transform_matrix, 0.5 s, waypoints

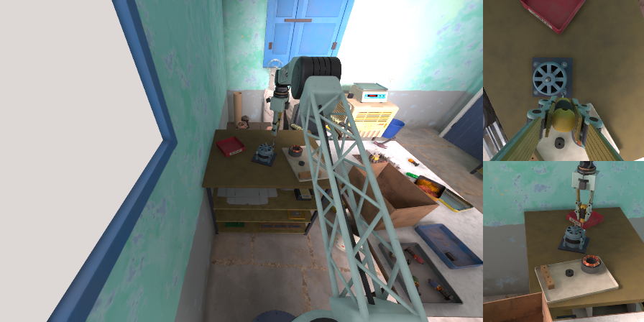R 1085 -11 227, 0 0 -100, 87 -49 0, 29. Base. Camera 64 211 837, 75 1 -66, 1 -100 0
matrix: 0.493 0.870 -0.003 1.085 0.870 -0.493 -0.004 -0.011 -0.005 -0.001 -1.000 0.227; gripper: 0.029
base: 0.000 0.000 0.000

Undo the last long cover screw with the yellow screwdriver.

matrix: 0.391 0.920 -0.002 1.085 0.920 -0.391 0.002 -0.012 0.001 -0.002 -1.000 0.217; gripper: 0.000
